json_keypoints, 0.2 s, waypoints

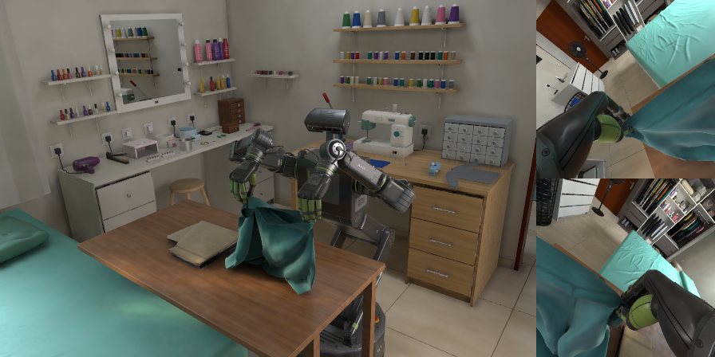R 579 -6 1085, 9 -1 -100, 100 0 9, 1, tips 18 33 123, 21 51 126, 3 48 126, -13 47 121, -27 49 109. L 577 249 1085, 8 -1 -100, -100 0 -8, 0, tips 15 -42 125, 22 -53 126, 3 -48 124, -12 -47 122, -28 -49 109. Base. Camera 1558 921 1644, -72 -60 -34, -63 78 -5
{"right": {"points": [568.6, -4.9, 1204.6, 568.7, -6.1, 1084.1, 589.6, -6.1, 1086.0], "thumb": [17.5, 33.3, 123.3], "index": [21.5, 51.1, 125.9], "middle": [3.2, 47.6, 126.2], "ring": [-12.5, 46.7, 121.4], "little": [-27.2, 48.9, 109.4]}, "left": {"points": [567.9, 250.2, 1204.2, 567.5, 248.5, 1083.8, 587.4, 248.6, 1085.4], "thumb": [14.7, -42.3, 124.6], "index": [22.0, -52.7, 126.4], "middle": [2.8, -47.8, 124.3], "ring": [-12.4, -46.5, 122.0], "little": [-28.0, -49.0, 109.3]}, "base": [0.0, 0.0, 0.000]}

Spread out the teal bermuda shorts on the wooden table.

{"right": {"points": [568.9, -9.3, 1204.9, 569.4, -10.2, 1084.5, 589.3, -10.2, 1086.3], "thumb": [21.4, 75.4, 99.7], "index": [17.5, 22.4, 110.6], "middle": [5.9, 33.4, 117.6], "ring": [-12.5, 46.8, 121.1], "little": [-27.1, 49.2, 109.3]}, "left": {"points": [567.9, 246.0, 1205.3, 567.5, 244.6, 1084.9, 587.4, 244.7, 1086.5], "thumb": [21.7, -87.7, 95.5], "index": [17.9, -24.2, 111.5], "middle": [4.9, -37.5, 117.9], "ring": [-12.4, -46.4, 122.1], "little": [-27.9, -49.0, 109.3]}, "base": [0.0, 15.2, -0.001]}
